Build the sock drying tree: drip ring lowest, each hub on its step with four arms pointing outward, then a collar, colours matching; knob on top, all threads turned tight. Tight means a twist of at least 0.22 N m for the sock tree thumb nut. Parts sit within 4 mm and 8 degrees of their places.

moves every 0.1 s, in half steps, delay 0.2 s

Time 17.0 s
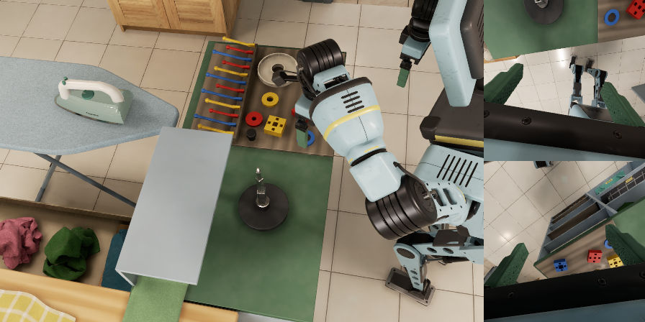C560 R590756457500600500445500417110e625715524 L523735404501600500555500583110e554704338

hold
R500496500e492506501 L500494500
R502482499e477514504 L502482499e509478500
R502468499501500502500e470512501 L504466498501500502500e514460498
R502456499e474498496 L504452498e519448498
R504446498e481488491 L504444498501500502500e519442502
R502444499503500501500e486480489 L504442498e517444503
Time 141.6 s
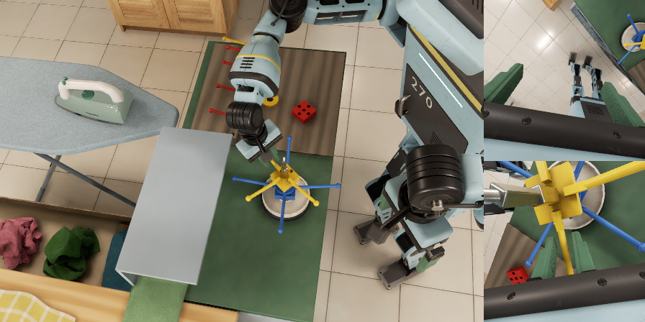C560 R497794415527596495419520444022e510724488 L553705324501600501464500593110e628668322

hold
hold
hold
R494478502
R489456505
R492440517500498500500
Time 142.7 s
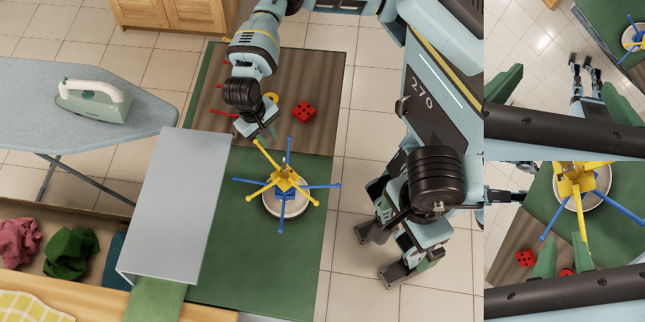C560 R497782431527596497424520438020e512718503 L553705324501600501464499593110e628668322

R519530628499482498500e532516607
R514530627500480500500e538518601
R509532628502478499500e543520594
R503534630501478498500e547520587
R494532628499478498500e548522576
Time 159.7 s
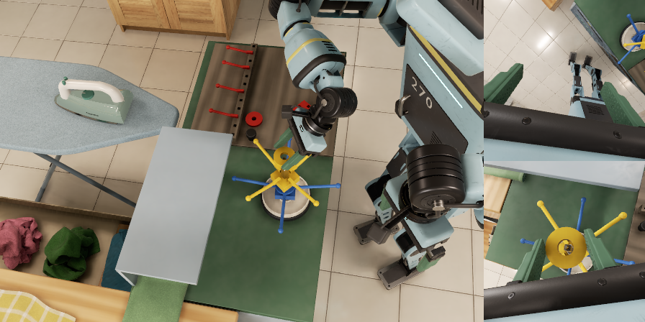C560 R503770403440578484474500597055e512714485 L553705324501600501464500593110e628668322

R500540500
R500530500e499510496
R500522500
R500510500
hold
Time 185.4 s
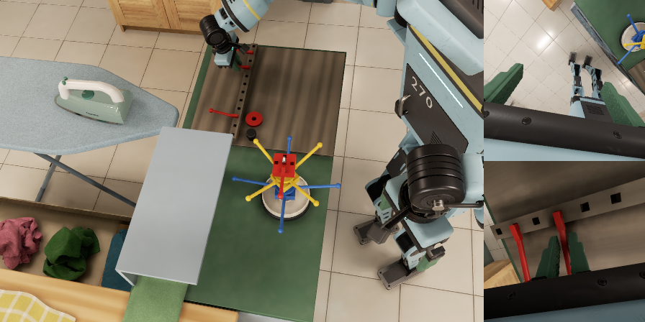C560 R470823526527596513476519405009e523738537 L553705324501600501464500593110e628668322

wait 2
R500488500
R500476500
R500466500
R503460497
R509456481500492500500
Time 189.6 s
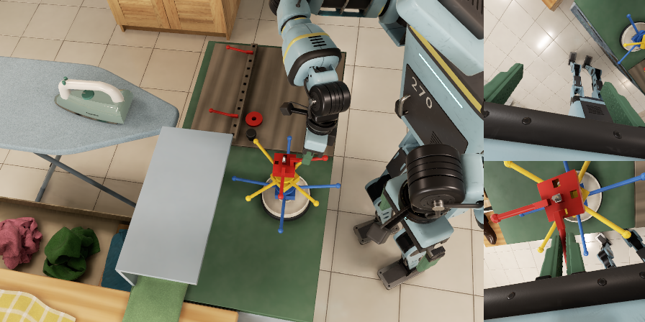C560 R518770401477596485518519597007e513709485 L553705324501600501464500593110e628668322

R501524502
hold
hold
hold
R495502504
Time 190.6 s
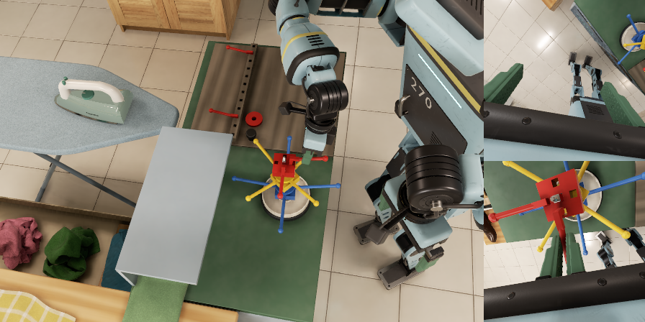C560 R518770402479597485517519597007e513710485 L553705324501600501464500593110e628668322

R500506500502500501500
R500512500504500501500
R502514499504500501500
R502514499
R500512500
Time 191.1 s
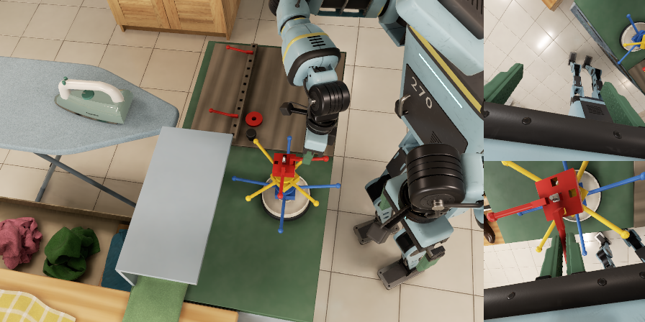C560 R519771402478597487517517597007e513710484 L553705324501600501464500593110e628668322

hold
hold
R498496501
R498486501
R500484500
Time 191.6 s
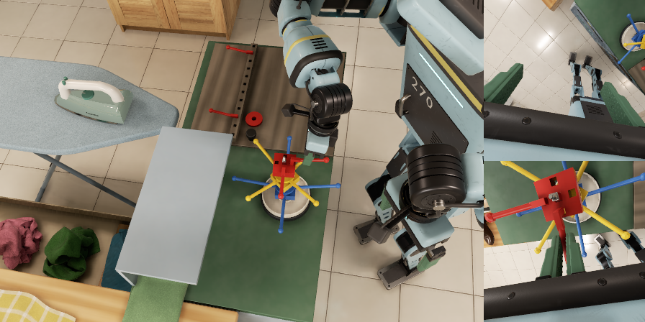C560 R519771402477596487517517597007e513710484 L553705324501600501464500593110e628668322

hold
hold
hold
hold
hold
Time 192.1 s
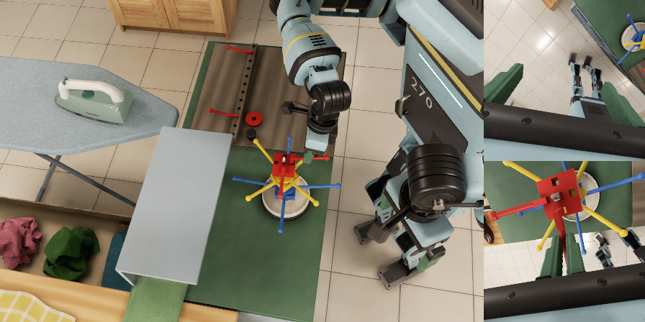C560 R519769402478597487517517597007e513709484 L553705324501600501464500593110e628668322

R498492501498500494500
R498486501497500488500
R498492501494500487500
R498504501494500487500
hold
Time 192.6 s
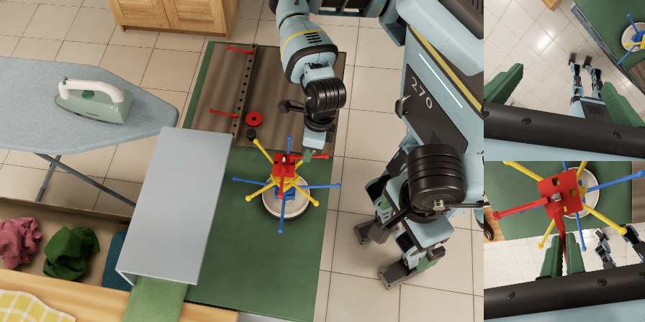C560 R519767402483598486518517597007e513710485 L553705324501600501464500593110e628668322

R498502501499500496500
hold
hold
R504506499501500502500
R506512500e501496496
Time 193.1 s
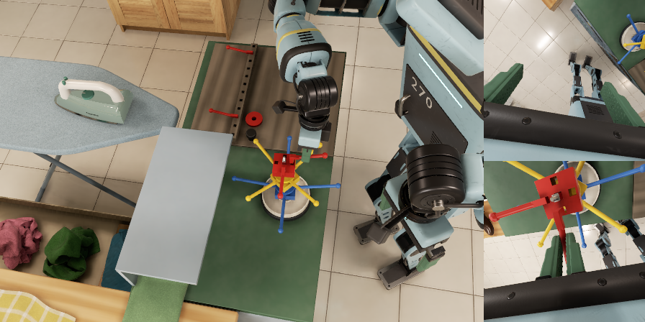C560 R518768402489598484519518596007e512712488 L553705324501600501464500593110e628668322

R504516501
R502516499
R500510500
hold
hold
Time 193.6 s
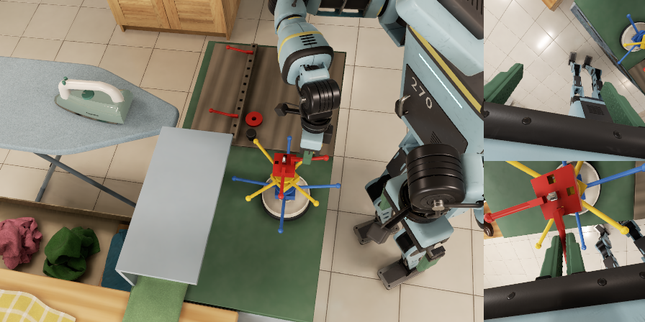C560 R519771402487598484519518597007e512712487 L553705324501600501464500593110e628668322

hold
R502508499
R502518499
R502520499
R502514501
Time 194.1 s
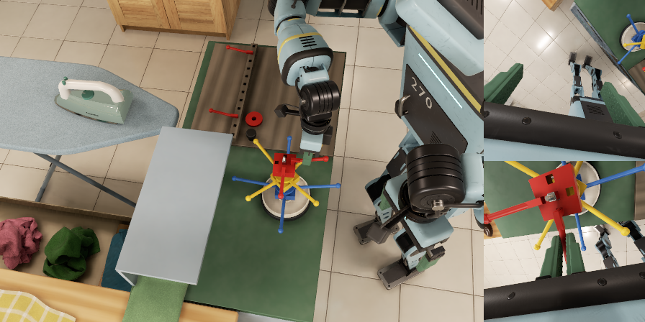C560 R519772402487598484519518597007e512713487 L553705324501600501464500593110e628668322

R504508501500498500500
hold
hold
R502502499500500500515
R502500499
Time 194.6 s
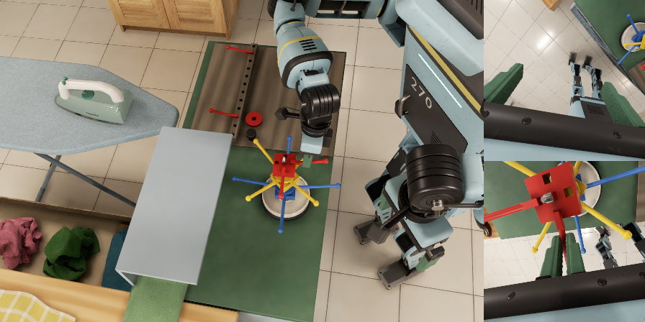C560 R519775402487598484518519597007e512714487 L553705324501600501464500593110e628668322

hold
hold
R498500501
hold
hold
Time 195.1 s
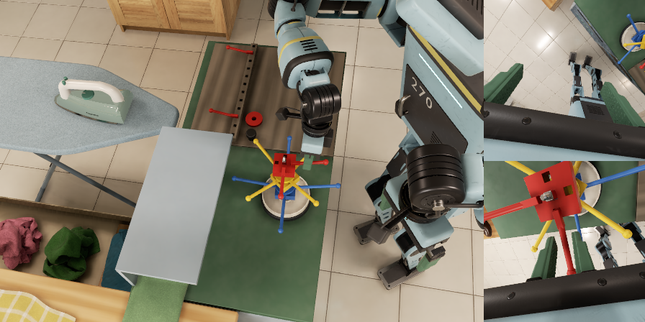C560 R519775402487598484518519597022e512714487 L553705324501600501464500593110e628668322

hold
R501478504
R502462514500504500500
R492480548504518499500
R481512580508536500500e503492557
R474534601510556497500e503498563
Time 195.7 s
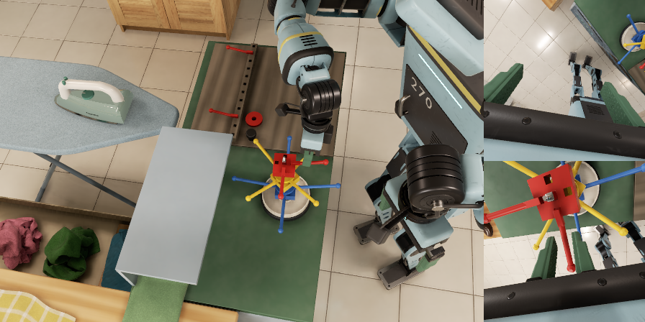C560 R519770404486598484521518596022e512712491 L553705324501600501464500593110e628668322

R472540607513572496496e503508563
R475544604515578494500e503514555
R476538594512578492500e507510548
R476538587512578490500
R475536582511578489500
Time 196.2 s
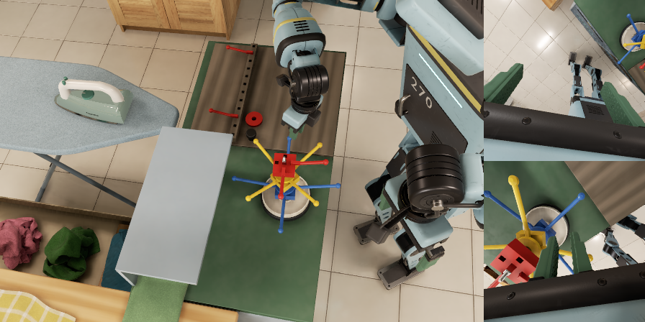C560 R513778429485599501567509573018e513713505 L553705324501600501464500593110e628668322

R471534574509578487500
R467534569506576486500
R463534562505576486500e509520541
R460536557502578485500e510520537
R454534552498578486500e512524536
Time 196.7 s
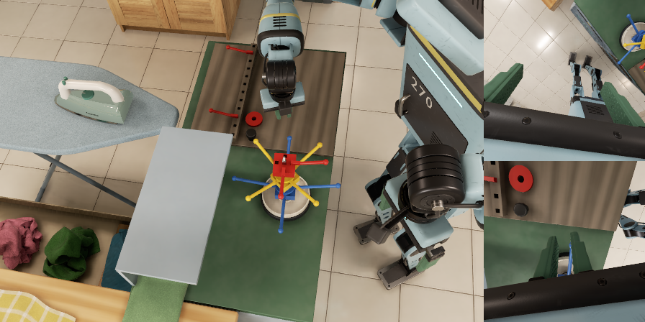C560 R504789452506599515600494501018e516720520 L553705324501600501464500593110e628668322

R451532549498576486500e512524534
R446534544496576487500e509526526
R438536538492578488500e508528523
R429532534491578490500
R425538535491576490500
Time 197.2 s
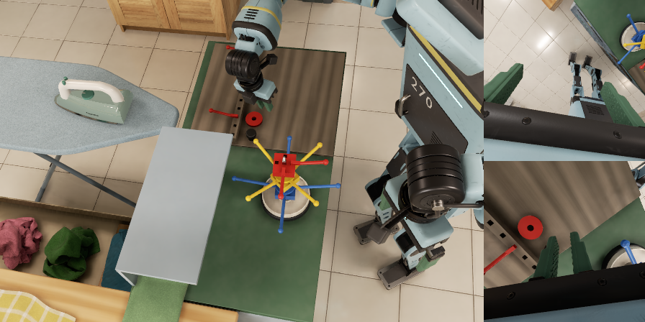C560 R490799465527596500572480434018e518727528 L553705324501600501464500593110e628668322

R416540534490574492500
R410540535488572495500
R418536533489562497500
R429532528492546500500e493524483
R450530516494528502500e492518479
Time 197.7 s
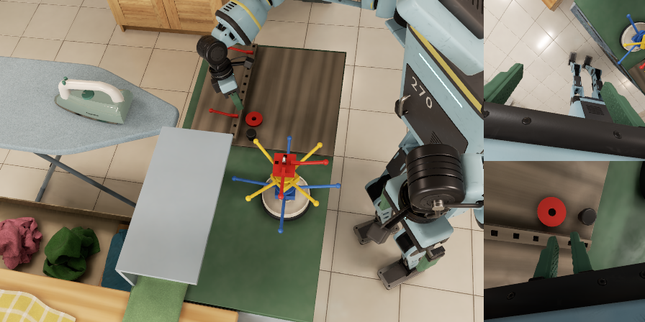C560 R468809475525592471510468406018e518737528 L553705324501600501464500593110e628668322

R472528506496514501500
R489518499498506501500
hold
hold
R500500500
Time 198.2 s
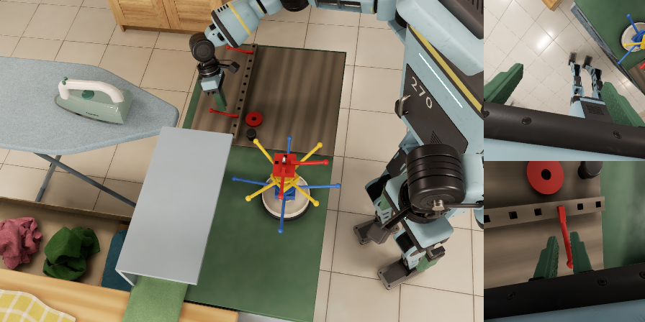C560 R458815478519591463491464407018e517741524 L553705324501600501464500593110e628668322

R499504498
R504516493
R506530486
R506532486502500501500
R505528488
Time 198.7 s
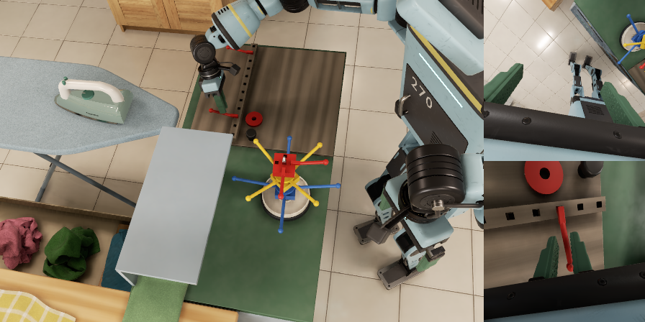C560 R459818477518591463491464407018e517741524 L553705324501600501464500593110e628668322

R503516495500500500500
hold
hold
R500500500500500500482
hold
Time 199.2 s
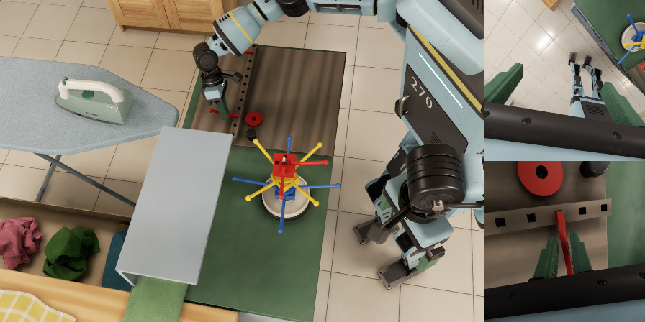C560 R460822474518591463491464407018e517744522 L553705324501600501464500593110e628668322

hold
hold
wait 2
R500488500
R500476500
R500464500
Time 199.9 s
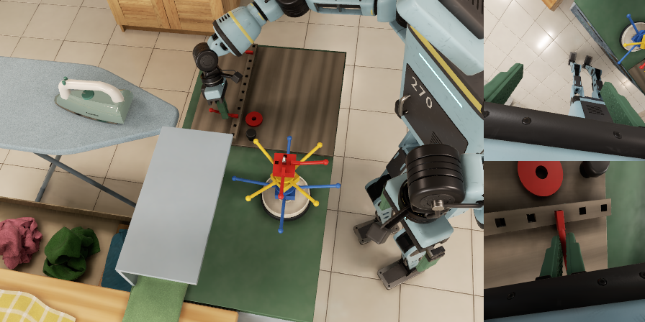C560 R460822474518591463491464407007e517744522 L553705324501600501464500593110e628668322

R502456499
R503444495
R502430491e502460514
R508414475500498500500e503452510
R518406453e501452504
